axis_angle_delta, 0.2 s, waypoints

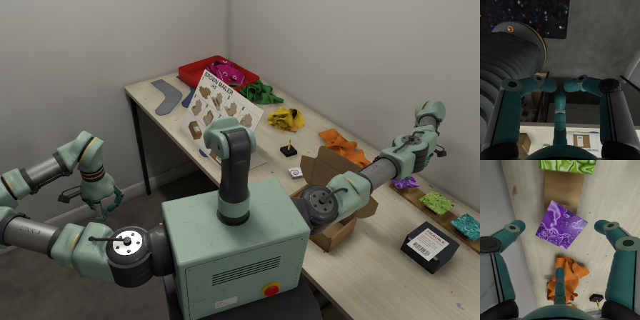R 314 -810 113, 2 -3 -100, 18 98 -2, 118, tips 0 -67 146, 58 33 147, -58 34 147. L 359 272 170, 0 0 -100, 64 77 0, 14, tips 0 15 133, 13 -7 132, -13 -7 132. Base. Camera -456 169 984, 72 -28 -63, -34 -94 3

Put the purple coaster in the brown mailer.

right position: -0.1 -0.2 -2.7; rotation: -0.71 -0.35 0.62 0.8; gripper: 11.8; thumb: 0.0 0.1 0.0; index: 0.0 0.0 0.0; middle: 0.0 0.0 -0.1
left position: 0.0 0.0 0.0; rotation: -0.38 0.85 0.37 0.1; gripper: 1.4; thumb: 0.0 0.0 -0.1; index: 0.1 0.0 0.0; middle: 0.0 0.0 0.0
base: 0.0 0.0 0.0
